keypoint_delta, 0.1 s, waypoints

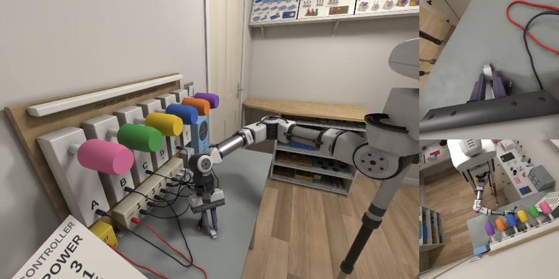R -7 546 445, 14 91 -39, -94 0 -35, 16. Base. Camera 1391, -1 43 90, 100 2 0

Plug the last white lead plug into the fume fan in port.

R540484514467502491494502509 B500500500
